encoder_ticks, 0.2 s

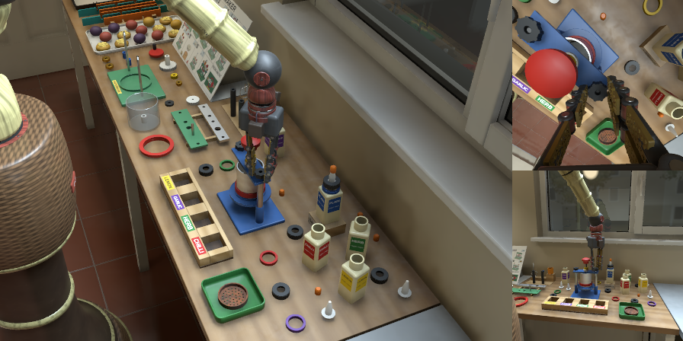R joints 11 31 29 74 0 45 106, 679 -125 1036, 0 0 -100, 89 -45 0, 31. Torso joints 378. Base. Camera 515 -1274 2001, 10 76 -64, 99 -12 1
2172,2396,2383,2892,2045,2564,3256,31,378,0,0,2048

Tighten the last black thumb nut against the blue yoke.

2172,2397,2383,2891,2047,2564,2951,41,378,0,0,2048
